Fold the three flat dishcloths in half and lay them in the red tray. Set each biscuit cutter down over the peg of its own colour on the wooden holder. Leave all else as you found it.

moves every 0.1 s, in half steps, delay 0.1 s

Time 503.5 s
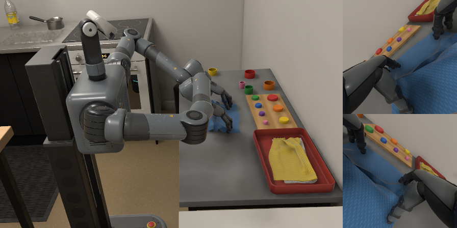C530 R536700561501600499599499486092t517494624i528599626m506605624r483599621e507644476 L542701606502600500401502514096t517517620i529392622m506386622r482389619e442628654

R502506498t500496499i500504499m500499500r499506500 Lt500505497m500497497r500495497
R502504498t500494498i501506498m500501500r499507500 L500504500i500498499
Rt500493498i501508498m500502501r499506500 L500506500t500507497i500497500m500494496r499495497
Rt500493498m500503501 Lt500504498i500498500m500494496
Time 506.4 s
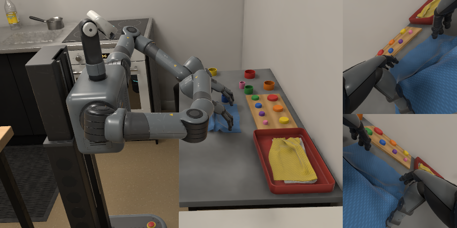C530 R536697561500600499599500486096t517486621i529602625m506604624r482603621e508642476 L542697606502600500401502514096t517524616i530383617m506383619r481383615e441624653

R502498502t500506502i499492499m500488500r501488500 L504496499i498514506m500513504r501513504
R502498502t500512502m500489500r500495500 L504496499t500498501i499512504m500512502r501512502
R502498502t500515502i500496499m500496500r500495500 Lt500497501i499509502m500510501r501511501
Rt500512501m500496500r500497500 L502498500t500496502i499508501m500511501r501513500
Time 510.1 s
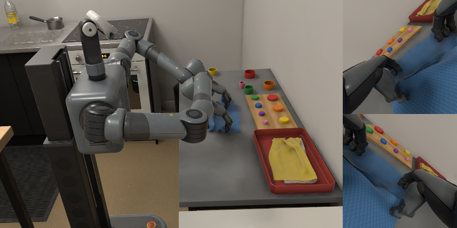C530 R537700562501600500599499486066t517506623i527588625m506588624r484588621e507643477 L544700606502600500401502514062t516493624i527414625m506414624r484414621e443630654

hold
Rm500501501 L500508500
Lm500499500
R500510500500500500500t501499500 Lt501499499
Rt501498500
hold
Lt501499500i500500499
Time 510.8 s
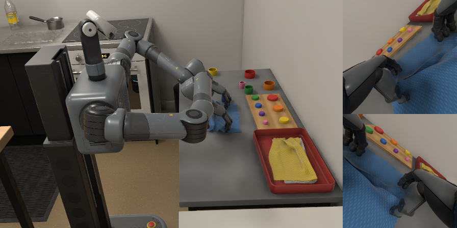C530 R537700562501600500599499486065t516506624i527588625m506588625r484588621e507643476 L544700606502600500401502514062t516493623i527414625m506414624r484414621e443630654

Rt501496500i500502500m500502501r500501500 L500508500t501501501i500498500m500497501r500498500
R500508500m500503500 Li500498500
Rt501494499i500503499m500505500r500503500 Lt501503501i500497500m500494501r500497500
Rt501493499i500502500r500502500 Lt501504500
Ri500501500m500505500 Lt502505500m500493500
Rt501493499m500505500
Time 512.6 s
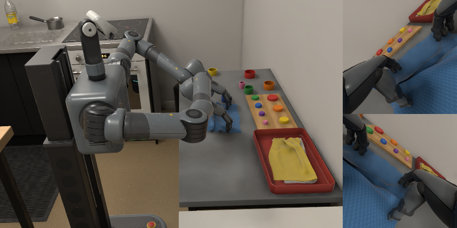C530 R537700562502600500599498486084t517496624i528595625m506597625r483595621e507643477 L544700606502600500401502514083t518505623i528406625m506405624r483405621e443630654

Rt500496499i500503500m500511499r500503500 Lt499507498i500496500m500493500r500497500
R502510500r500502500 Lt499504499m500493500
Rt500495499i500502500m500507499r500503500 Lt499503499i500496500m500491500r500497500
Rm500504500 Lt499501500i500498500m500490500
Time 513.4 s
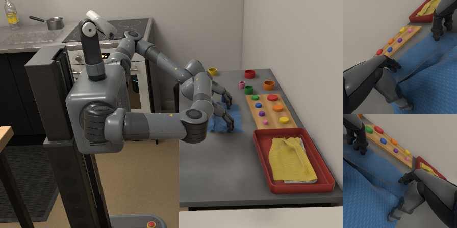C530 R537700562501600500599499486091t517495624i528598625m506607624r483597621e507643476 L543700606503600500401503514095t517511622i528400625m506399625r483400621e442630654

R502510500t501536500i499481501m500486501 Lt500496501
Rt502529500i499487501m500490501 L502510502t500496501
R506512499t502520499i500495500m500495500r500501500 Lt500498500i500498500m500493499r500498500
R510512498t502501500i501506500m500501500r500502500 Lt500497500m500494499
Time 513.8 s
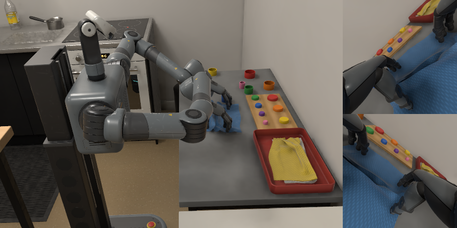C530 R536699563500600500599500486060t516513626i527583627m506596625r483596621e507643477 L543700606503600500401503514095t517509623i529400625m506396625r483400621e442630654

R510510498t501485499i501514499m500504500r500504500 Li500499500m500495499
Rt501480498i502517498m500505499r500504500 L504510501t500496500
Rt501479496i501514497m500505499 Lt500495501m500497499
Rt501480495i501506498
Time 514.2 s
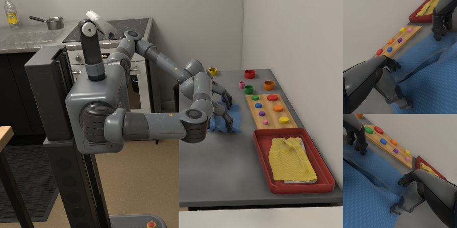C530 R538700562501600500599499486083t517500625i528599625m506599625r483600621e507643476 L543700606503600500401503514093t517508622i529399625m506397624r482398621e442629654

Rt501484496i500502500 Lm500496500
Rt501489497 Lm500497500
R502508500t500501501 Lm500498500
Rt499506502i500499500 Lm500499500
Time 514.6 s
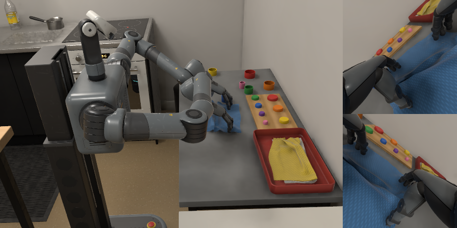C530 R537700562502600500599498486096t518485621i529601625m506601624r483600621e507643477 L543700606503600500401502514093t517507623i529398625m506395624r482398621e443630654

R502508500t499508503
Rt500503501i500499500m500498501r500499500 Lt501497501m500500501
R502510500t500517504i499490502m500492501r501494500 Lm500501501
Rt500530504i499482502m500487500r501492500
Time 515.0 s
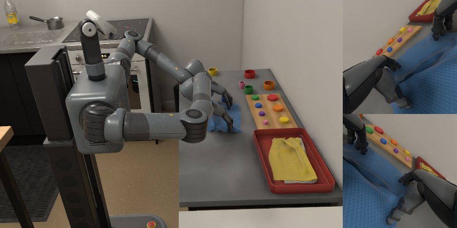C530 R537700562502600500599498486095t517489623i528600625m506601624r483600621e507643477 L543700606502600500401502514093t517507623i529398625m506396624r482398621e443630654

Rt500525504i499486502m500488501 Lm500501501
R504510499t501517502i500492500m500492500r500496500 Lm500502500
Rt501509501i500498500m500499500r500499500 Lt501498500i500498500m500500501r500498500
Rt501500500i501504500m500505500r500504500
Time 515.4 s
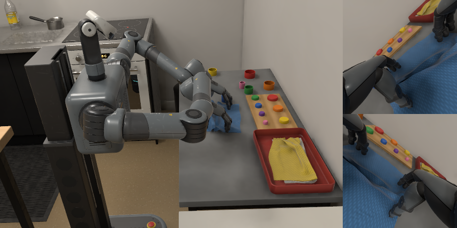C530 R537700562501600500599499486071t516502625i527589626m506590624r483592621e507643477 L543700606502600500401502514093t517507623i529398624m506396624r482398621e443630654

Rt501492498i501510499m500510500r499509500 Li500499500
Rt501489498i501513498m500512500r499509500
Rt501488497i501513497m500510500 Lm500501500
R502510500t501488497i501509498m500508500
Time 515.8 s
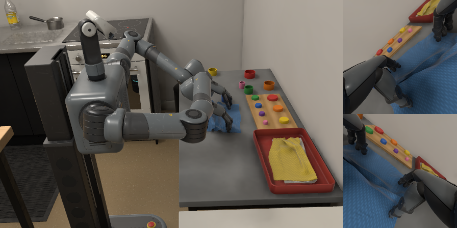C530 R537700562501600500599499486084t516498625i528599625m506597624r483601621e507643476 L543700606503600500401503514093t517506623i529397624m506396625r482396621e442630654

Rt501491498i500502500m500509500r500501500
Rt501493498m500510500 L502508500
Rt500498500i500497501 Lm500501500
Rt500501500i500499500m500503500r500499500 L502510500
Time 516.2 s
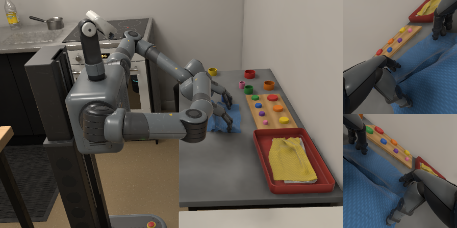C530 R537700562502600500599498486096t517487622i529602625m506599625r482602621e507643477 L543700606503600500401503514093t517506623i529397624m506396625r482396621e443630654

Rt500512503i500496501m500496500r501493500
Rt500503501i500501500m500503500r500501500
Rt500507502i500501500m500499500r500499500
Rt500512503i500498500m500498500r500497500 Lm500501500
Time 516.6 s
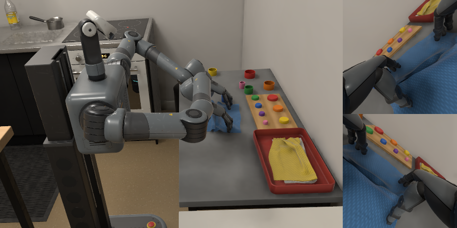C530 R537700562502600500599498486092t517490623i528598626m506598624r483600621e507643477 L543700606502600500401502514093t517506623i529397624m506396624r482396621e443630654

R504510499
Rt500509502i500498500m500497500r500495500
R502510500t500505501r500497500 Lm500502501
Rt500502501i500501500
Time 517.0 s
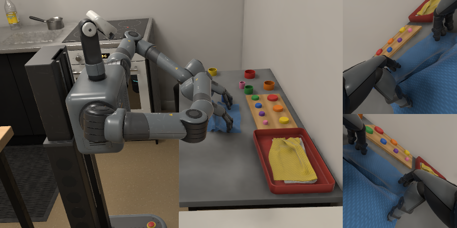C530 R537700562501600500599499486086t517495624i528597626m506598624r483595621e507643477 L543700606502600500401502514093t517506623i529397624m506396624r482396621e443630654

hold
Rt500501500r500499500 L500508500
Rt500499500i500501499m500499501
Ri500502499
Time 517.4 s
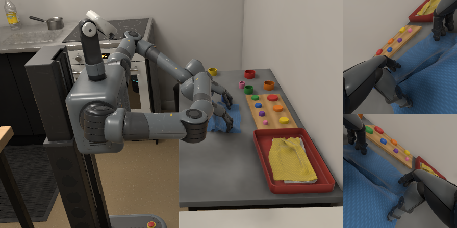C530 R537700562501600500599499486086t517495624i528597626m506598624r483593621e507643477 L543700606503600500401502514093t517506623i529397624m506396624r482396621e443630654

hold
R500508500
L502510500m500503501
Rt500499500 Lt501499500
R500510500
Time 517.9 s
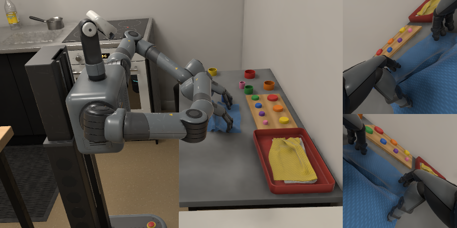C530 R537700562502600500599498486087t517495624i528599625m506597624r483593621e507643477 L544700606503600500401503514093t517506623i529397624m506397625r482396621e443630654

L500508500
hold
L500510500
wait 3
Lt500499500
hold
Lm500502500
hold
hold
R500508500
hold
R500510500
hold
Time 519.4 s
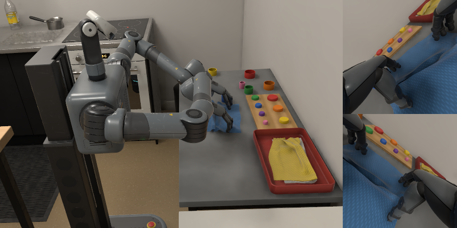C530 R537700562502600500599498486087t517495624i528599625m506597624r483593621e507643477 L544700606503600500401503514093t517506623i529397624m506397625r482396621e443630654

Lm500501501
Lt500498501
R500508500
hold
R500510500 Lm500501501
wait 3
Ri500501500r500501500 Lt500501499i500499499m500499500r500498500
Rt500497499i500502500m500503500r500505500
Rt500496499i500503500m500505500r499509500
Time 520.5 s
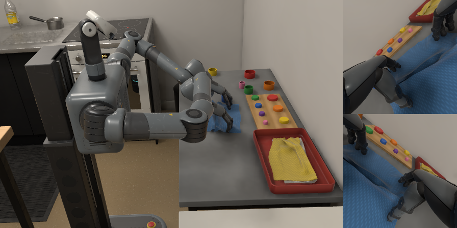C530 R537700562502600500599498486088t517495624i528601625m506597624r483594621e507643477 L544700606503600500401503514093t517507622i529397624m506397625r482395621e443630654

Ri500503500m500506500r499509500 L500508502498500502500t501500501m500498501
Rt500495499m500507501 Lt501500500i500499500
Rt500495499m500508500 L500510500m500498500
Rm500509500 Lt500505499i500504501r500502500
